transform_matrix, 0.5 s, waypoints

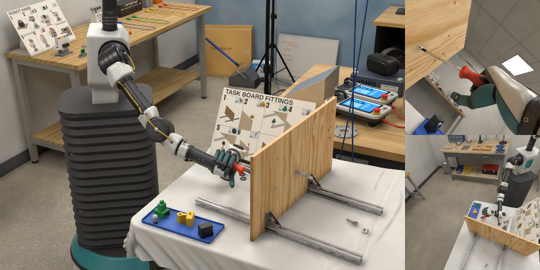R 390 -702 909, -48 -83 -29, 6 -36 93, 0, tips 53 18 120, 18 28 95, 6 35 69, -10 35 62, -22 37 55. Base. Camera 181 -2319 1853, 8 90 -44, 99 -11 -3
matrix: 0.875 0.061 -0.480 0.390 -0.428 -0.364 -0.827 -0.702 -0.225 0.929 -0.292 0.909; gripper: 0.000; thumb: 0.053 0.018 0.120; index: 0.018 0.028 0.095; middle: 0.006 0.035 0.069; ring: -0.010 0.035 0.062; little: -0.022 0.037 0.055
base: 0.000 0.000 0.000

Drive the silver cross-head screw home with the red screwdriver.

matrix: 0.870 -0.108 -0.481 0.392 -0.456 -0.547 -0.702 -0.697 -0.187 0.831 -0.524 0.892; thumb: 0.052 0.018 0.120; index: 0.018 0.027 0.094; middle: 0.006 0.036 0.065; ring: -0.010 0.038 0.059; little: -0.021 0.038 0.054
base: 0.000 0.000 0.001
